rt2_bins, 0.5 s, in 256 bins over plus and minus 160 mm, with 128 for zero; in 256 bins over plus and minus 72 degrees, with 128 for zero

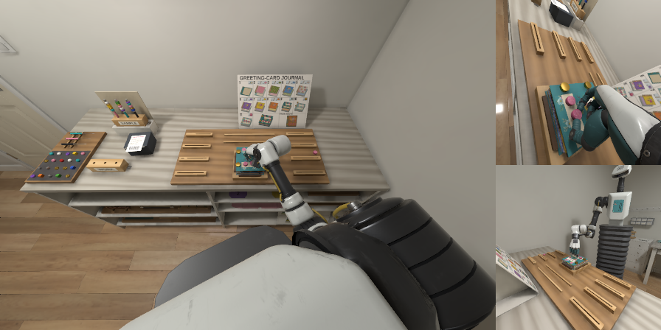R 462 -251 86, 0 0 -100, 94 34 0, 8, tips 18 31 107, 20 62 109, 7 45 63, -10 43 56, -22 42 51. Base. Head -25 55. Camera 57 -35 733, 52 -24 -82, -42 -91 0

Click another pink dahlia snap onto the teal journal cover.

0 127 128 120 128 128 128 255 128 128 128 128 128 128 128 128 128 128 128 128 128 128 128 128 128 128 128 128
